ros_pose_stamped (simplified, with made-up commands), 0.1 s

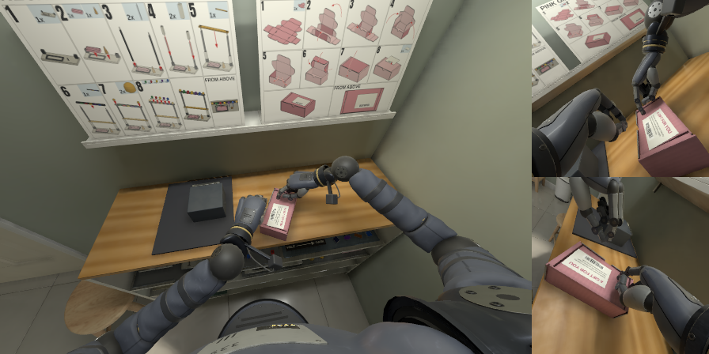R 476 -166 880, 4 11 -99, 45 88 12, 0, tips 33 78 94, 29 97 125, 5 40 64, -9 38 59, -22 38 55. L 427 -51 928, 57 -28 -77, -70 34 -63, 0, tips 15 -42 123, 17 -53 124, 6 -44 71, -10 -40 63, -21 -39 57. Base. Head -9 49. Camera 122 -13 1423, 65 -10 -75, -15 -99 0
right_pose: {position: {x: 0.4761, y: -0.1657, z: 0.8799}, orientation: {x: 0.235, y: 0.970, z: 0.060, w: 0.007}}
right_gripper: {position: 0.0000}
right_thumb: {thumb_x: 0.0328, thumb_y: 0.0780, thumb_z: 0.0945}
right_index: {index_x: 0.0291, index_y: 0.0972, index_z: 0.1249}
right_middle: {middle_x: 0.0052, middle_y: 0.0399, middle_z: 0.0643}
right_ring: {ring_x: -0.0095, ring_y: 0.0375, ring_z: 0.0592}
right_little: {little_x: -0.0223, little_y: 0.0376, little_z: 0.0545}
left_pose: {position: {x: 0.4267, y: -0.0507, z: 0.9282}, orientation: {x: -0.500, y: 0.798, z: -0.287, w: 0.176}}
left_gripper: {position: 0.0000}
left_thumb: {thumb_x: 0.0154, thumb_y: -0.0423, thumb_z: 0.1229}
left_index: {index_x: 0.0166, index_y: -0.0529, index_z: 0.1240}
left_middle: {middle_x: 0.0060, middle_y: -0.0435, middle_z: 0.0707}
left_ring: {ring_x: -0.0100, ring_y: -0.0402, ring_z: 0.0626}
left_little: {little_x: -0.0213, little_y: -0.0393, little_z: 0.0568}
base: {forward: 0.0000, left: 0.0000, turn_left: 0.000}
head: {pan: -0.152, tilt: 0.852}

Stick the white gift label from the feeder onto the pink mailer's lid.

right_pose: {position: {x: 0.4754, y: -0.1666, z: 0.8590}, orientation: {x: 0.238, y: 0.971, z: 0.035, w: 0.001}}
right_thumb: {thumb_x: 0.0331, thumb_y: 0.0775, thumb_z: 0.0950}
right_index: {index_x: 0.0261, index_y: 0.1041, index_z: 0.1239}
right_middle: {middle_x: 0.0052, middle_y: 0.0399, middle_z: 0.0642}
right_ring: {ring_x: -0.0095, ring_y: 0.0375, ring_z: 0.0590}
right_little: {little_x: -0.0220, little_y: 0.0379, little_z: 0.0547}
left_pose: {position: {x: 0.4485, y: -0.0591, z: 0.9179}, orientation: {x: -0.500, y: 0.803, z: -0.278, w: 0.171}}
left_thumb: {thumb_x: 0.0154, thumb_y: -0.0433, thumb_z: 0.1229}
left_index: {index_x: 0.0166, index_y: -0.0520, index_z: 0.1240}
left_middle: {middle_x: 0.0069, middle_y: -0.0435, middle_z: 0.0682}
left_ring: {ring_x: -0.0100, ring_y: -0.0406, ring_z: 0.0602}
left_little: {little_x: -0.0205, little_y: -0.0406, little_z: 0.0552}
head: {pan: -0.150, tilt: 0.850}
